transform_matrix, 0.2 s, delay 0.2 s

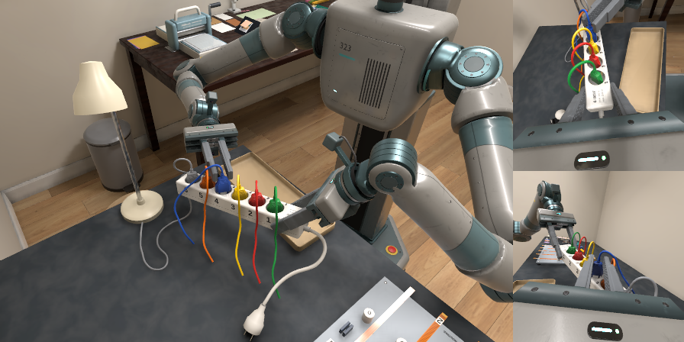R 577 -66 185, 53 85 2, 85 -53 6, 23. L 554 99 146, 22 -60 -77, -97 -20 -12, 55. Camera 954 383 708, -55 -51 -66, -68 73 0
right matrix: -0.063 0.848 0.527 0.577 0.017 -0.527 0.850 -0.066 0.998 0.062 0.019 0.185; gripper: 0.023
left matrix: 0.086 -0.972 0.218 0.554 -0.772 -0.203 -0.602 0.099 0.630 -0.117 -0.768 0.146; gripper: 0.055

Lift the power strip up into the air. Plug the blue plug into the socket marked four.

right matrix: -0.062 0.848 0.526 0.577 0.019 -0.526 0.850 -0.067 0.998 0.062 0.016 0.184; gripper: 0.038
left matrix: 0.082 -0.971 0.224 0.553 -0.758 -0.206 -0.619 0.099 0.647 -0.119 -0.753 0.148; gripper: 0.045
